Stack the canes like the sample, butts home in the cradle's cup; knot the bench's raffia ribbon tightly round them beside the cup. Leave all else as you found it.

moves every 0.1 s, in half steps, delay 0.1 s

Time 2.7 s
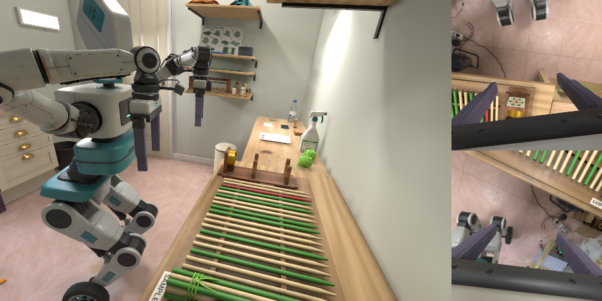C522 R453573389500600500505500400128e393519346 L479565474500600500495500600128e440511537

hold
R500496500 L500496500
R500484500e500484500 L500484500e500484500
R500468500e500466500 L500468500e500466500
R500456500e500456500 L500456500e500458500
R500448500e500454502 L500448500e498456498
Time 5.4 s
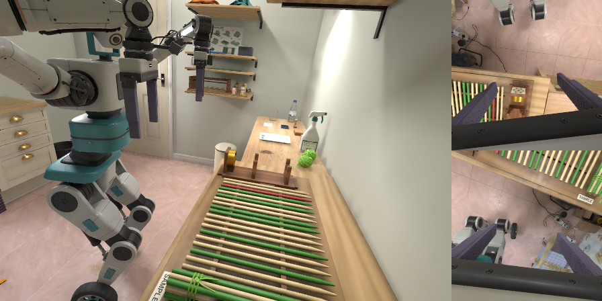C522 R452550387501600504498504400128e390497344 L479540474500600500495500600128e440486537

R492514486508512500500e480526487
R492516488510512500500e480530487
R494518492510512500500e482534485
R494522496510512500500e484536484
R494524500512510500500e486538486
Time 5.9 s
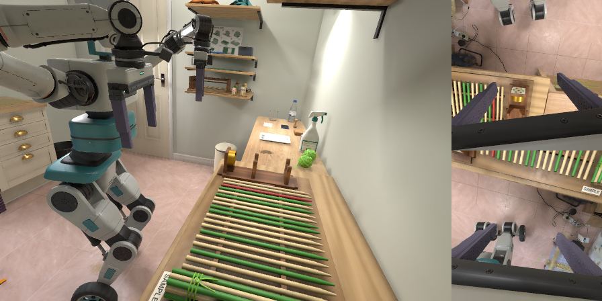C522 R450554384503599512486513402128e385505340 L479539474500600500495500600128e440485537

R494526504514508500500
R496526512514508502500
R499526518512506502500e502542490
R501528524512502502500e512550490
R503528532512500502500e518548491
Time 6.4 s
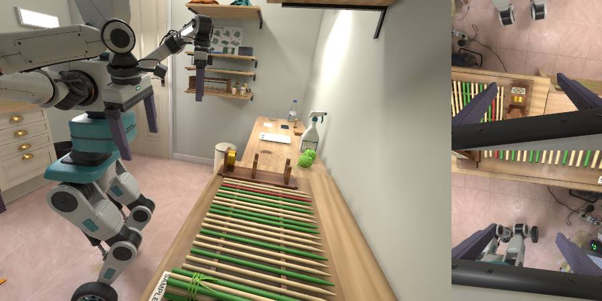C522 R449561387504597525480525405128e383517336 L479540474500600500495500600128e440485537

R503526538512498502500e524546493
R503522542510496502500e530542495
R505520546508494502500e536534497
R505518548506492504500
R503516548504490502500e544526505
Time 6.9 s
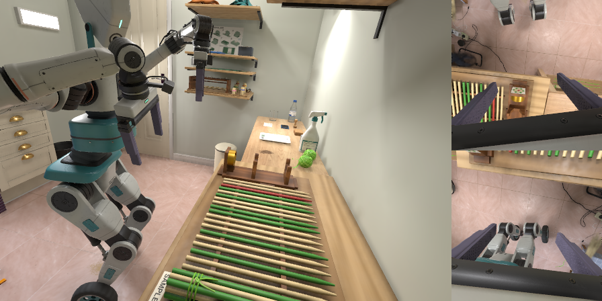C522 R450568398501594534482534408128e390529335 L479540474500600500495500600128e440485537

R503512546500490500500e542512505 Le500500500
R501510546498490500500e546506509
R501508548496488500500e552498510 Le500500498
R499510542494488500500e548490511
R497508532492488500500e542486513 Le500494502
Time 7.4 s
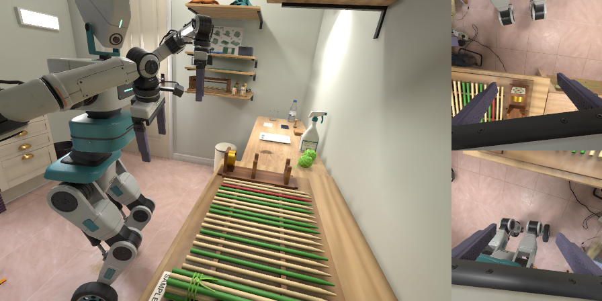C522 R450571411496594533492532406128e403532337 L479540474500600500495500600128e440485537

R497508526490490498500e540480513 Le500506500
R499506522488492498500e536474515
R498504516486492498500e534470515
R498504512486492496500e530472515 L500498500
R498504506486494496500e524470515
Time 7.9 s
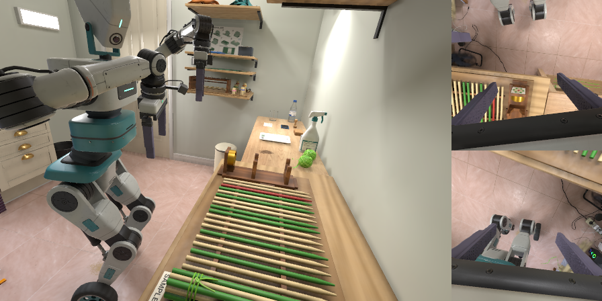C522 R450573417495598521501521402128e414526341 L479539474500600500495500600128e440485537

R500504502486496496500e518470511
R500502498486498496500e514468512
R500502496488498496500e510468512
R502502494488498496500
R502500494490500498500e508478510
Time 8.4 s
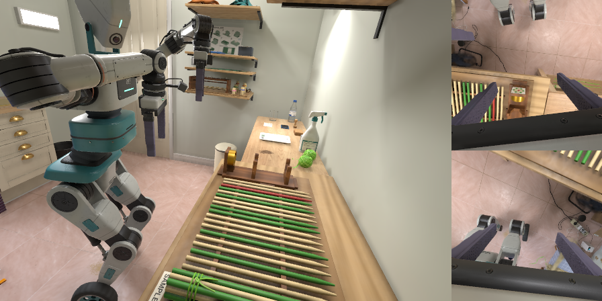C522 R450574417498600507504508400128e419518344 L479539474500600500495500600128e440485537

R500500494492500498500
R500500494494500498500e500482506
R500500494494500498500e500482506
hold
hold
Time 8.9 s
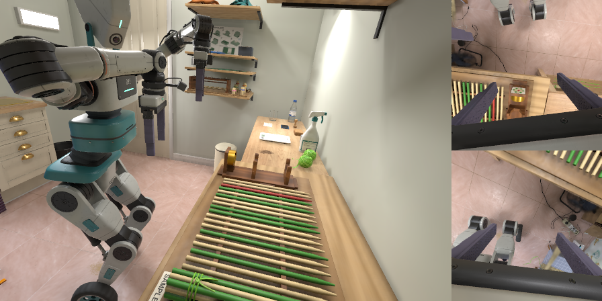C522 R450574416500600500504500400128e420513346 L479539474500600500495500600128e440486537

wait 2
L502500500500502500500
L504502502500504498500
L506506506500510496500
L510506508502514494500
L512508508502518494500
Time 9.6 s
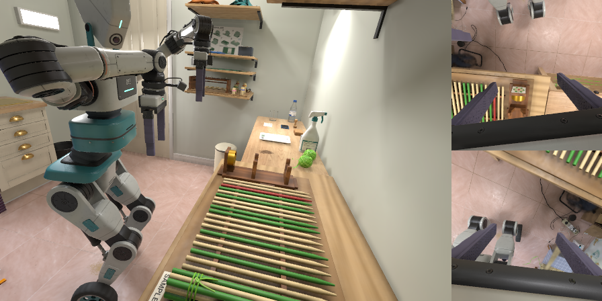C522 R450574415500600500504500400128e420513346 L480540475502600500499500600128e440486538

L516510510502524492500e508512514
L520510511504530488500e511516518
L522510513504534486500e509514520
L526508513504536484500e507514522
L530508513505540482500e507518524
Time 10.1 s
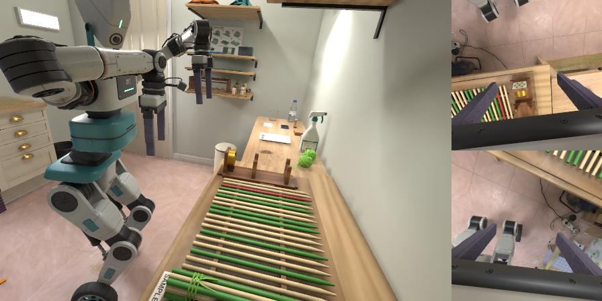C522 R450574416500600500504500400128e420512346 L484543478511599501524496597128e442489542

L532506513507546480500e509520526
L536502513509550478500e509520528
L550492514515546468500e501510524
L575472520523536451500e486486516
L589448521528530441500e474464509
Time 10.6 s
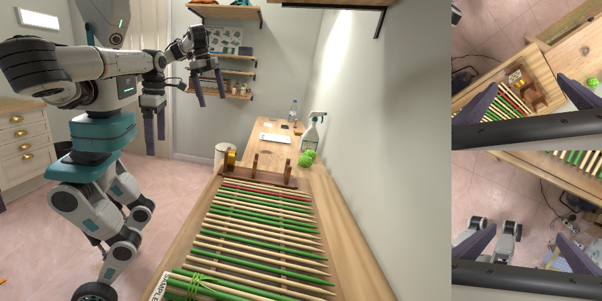C522 R450574416500600500504500400128e420512346 L495543482534594501560478577128e443493549

L587430519534532437500e468458507
L578416514538538435500e464458509
L566404504544542435500e462456509
L550396494550544436500e460456507
L534396483556546440500e456458507
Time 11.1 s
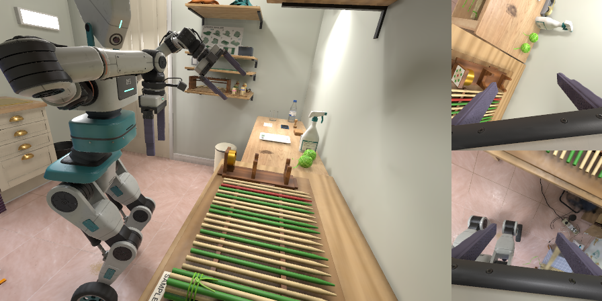C522 R450574416500600500504500400128e420512346 L517523486582557507550423538128e435483552

L513402470562548442500e454462507
L496422438559556450500e468480517
L483444400547566463500e493504528
L469456385543572467500e505518536
L447464386545574463500e507524540
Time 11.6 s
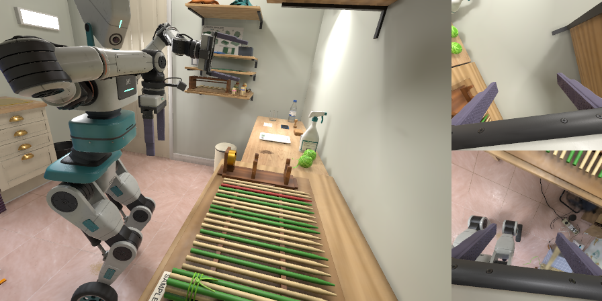C522 R450574416500600500504500400128e420512346 L520500472596514475507404473128e426476556

L427472398545572457500e507528542
L409482413547572453500e507530542
L398496429548570449500
L388512447548566443500
L385530465546564441500
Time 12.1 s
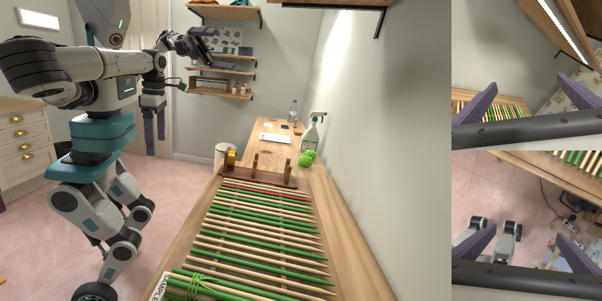C522 R450574416500600500504500400128e420512346 L499494445563504422443435450128e427482566

L388546485546562439500
L392562505546560439500
L401574523546560439500
L411584539546558441500
L426594554544554443500
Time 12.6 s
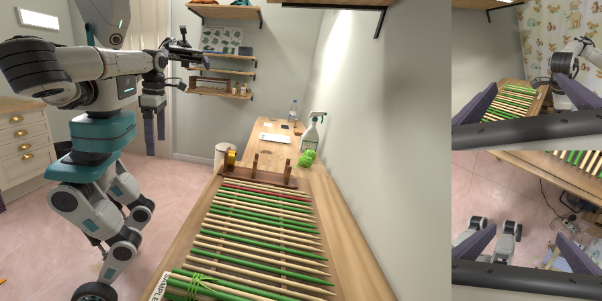C522 R450574416500600500504500400128e420512346 L468508443517523404401503483128e427490576

L438598570544554445500
L452600581544552449500
L467598591545550453500
L479592599543546457500e495524520
L491586604543544461500e495528522
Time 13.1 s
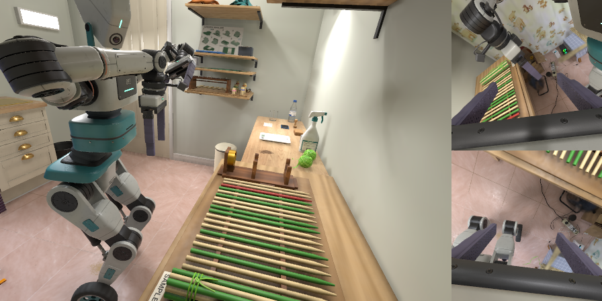C522 R450574416500600500504500400128e420512346 L452536463493560421422546542128e424497584

L499578608543540467500e495522518
L503568608541538471500e492518516
L507558606539534475500e492516516
L511548604537530479500e492516514
L513538600536528483500e492514512
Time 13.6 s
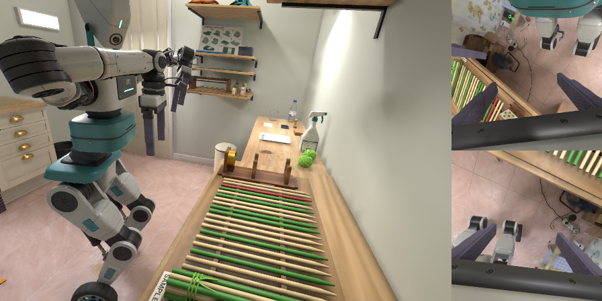C522 R450574416500600500504500400128e420512346 L451557493492588454461540583128e421503590

L513532592534524487500e494512510
L513524584532520489500e494510510
L510518576528516491500e494510508
L508512568524514493500e494508506
L506508558522512495500e496506506
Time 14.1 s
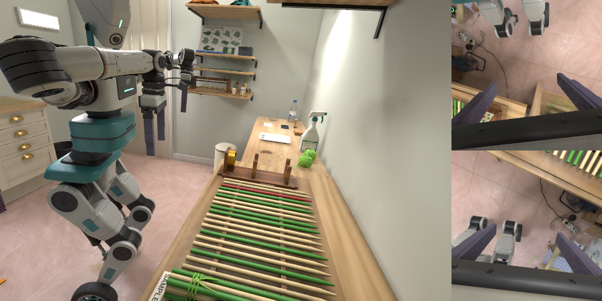C522 R450574416500600500504500400128e420512346 L454565518497599484486516598128e419507594

L505506548518510495500e498508504
L505504536514508498500
L503502526510504498500
L500500514506502498500
L500500506
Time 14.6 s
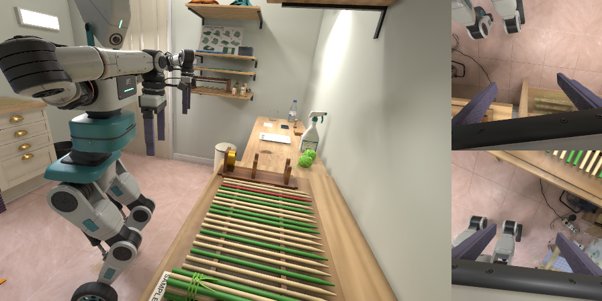C522 R450574416500600500504500400128e420512346 L456566530500600499495501600128e418509595

hold
hold
hold
B500500492
B500500478
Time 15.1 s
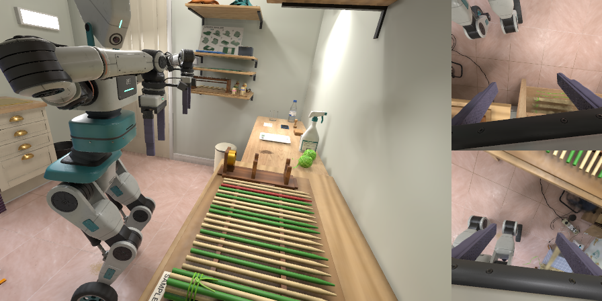C522 R450574415500600500504500400128e420512346 L456566531500600500495500600128e418509595

L500500498 B500500467
B500500469
B500500483
B506500496
B517500501
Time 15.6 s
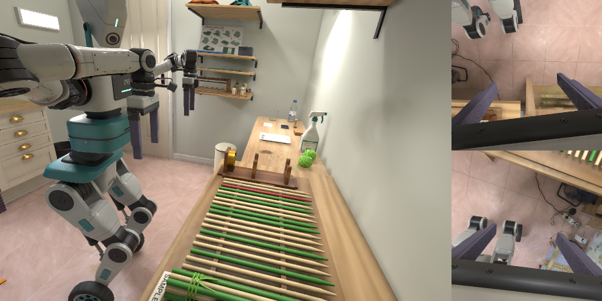C522 R444574408500600501495501400128e409512342 L461566522500600500504500600128e429509590

R504502500 B531500501
B543500501
B552500500
B557500500
B559500500
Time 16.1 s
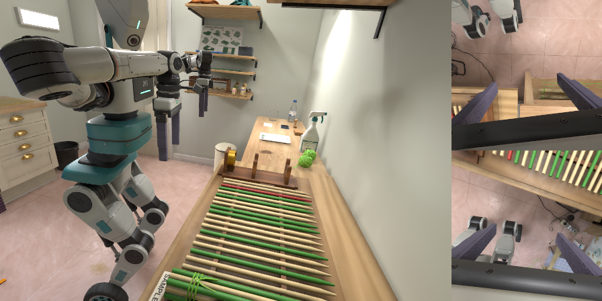C522 R466574408500600500496500400128e427512342 L482566522501600500504500600128e447509590

B557500500
B552500500
B544500500
B534500500
B521500500
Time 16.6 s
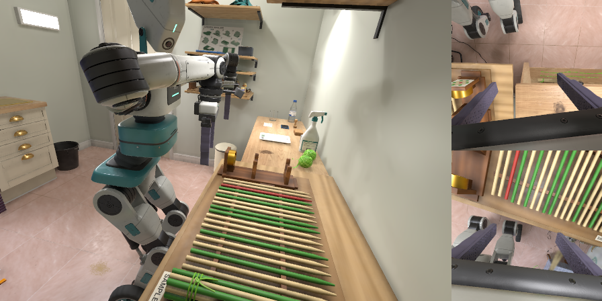C522 R495574407500600500496500400128e458512341 L511567521500600500504500600128e477509588

L496498500500500500500 B507500498
B499500487
B498500470
R500500498 L502500498 B500500456
B501500452
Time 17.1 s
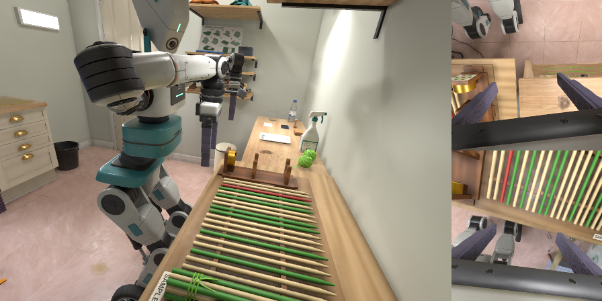C522 R494574402500600500489500401128e457512339 L517566515500600500510500599128e487509585

B501500458
B500500474
hold
L500500502
hold
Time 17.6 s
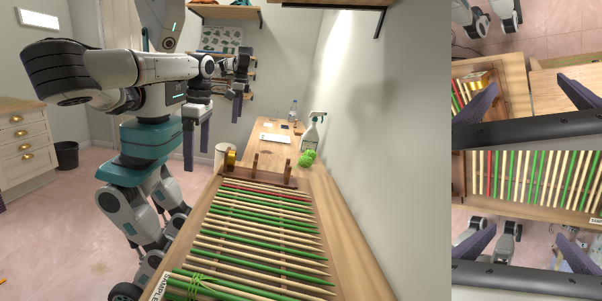C522 R487574395500600501479501402128e440513335 L521566505500600500521500598128e501509576

hold
hold
hold
R530518513500500500460 L506500504494488508460
R563534528500500500460 L514500506490476514460
R577542534500500500460 L518504507489472518460
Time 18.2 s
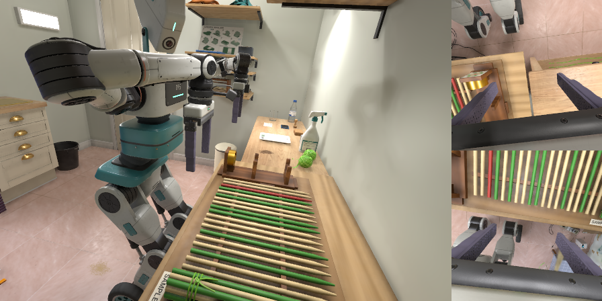C522 R489575396500600501479501402128e444512336 L522566505498600498517502599128e501509577

R579544534 L516504506489472518500
R579544536500502498460e575498540 L514500506490472516460
R581544536500502498460 L514500506491472518460
R581544536500500498460 L516502508489472518460
R579546534500500498461 L516502508488472516460
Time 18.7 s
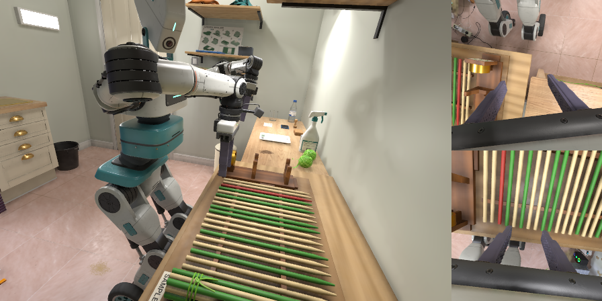C522 R511587406499600500478500402053e465512347 L526567507483597485488513598088e499514580

R577550532 L516500506488472516460
R571556530 L516500506488472516500
R553562520 L516502506489472518500
R532562511e525528521 L514500506489472518460
R516540504e510512510 L514500506490472516460
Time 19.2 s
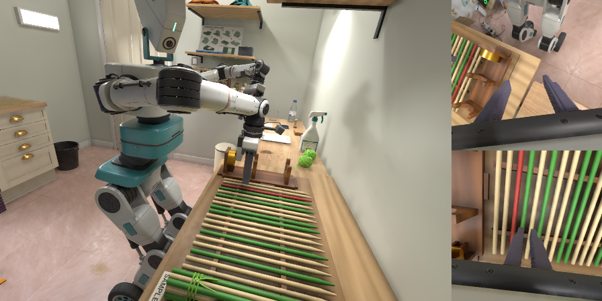C522 R530603414499600499478499402014e481519359 L531567509473591468459519589058e497518583

R504512500 L516502508490472516468
L516502506488472516500e490508510
L514500506489472518500e486506512
L514500506489472518500
L516502506488472516500
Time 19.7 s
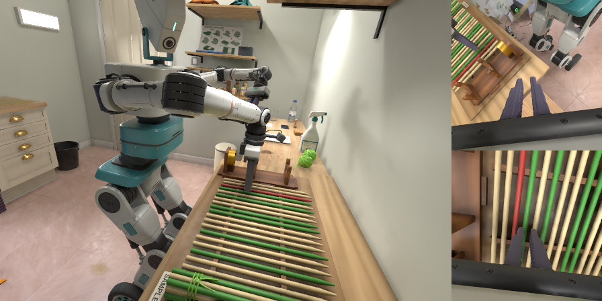C522 R532608414500600500478500402014e483521361 L535567511469581451434519573016e495521586

L516500506488472516500
L516500508489472518500
L516502508491472518500
L514502506490472516500
L514500506488472516500
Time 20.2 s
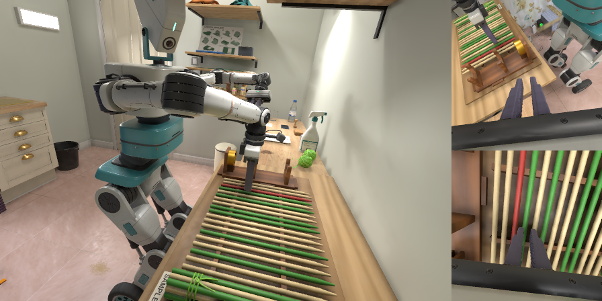C522 R532608414500600500478500402014e483521361 L540567512472570434414512550016e491525589

L514500506488472516500
L516502506489472518500
L514500506490474516500
L510500504494484510500
hold
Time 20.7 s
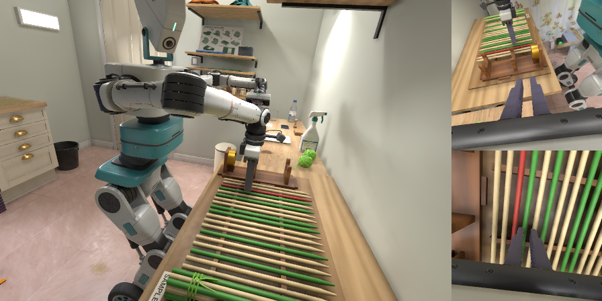C522 R532608414500600500478500402014e483521361 L544568514481559421403501524016e486528593

L500500500
hold
hold
hold
R522506497
R544512497
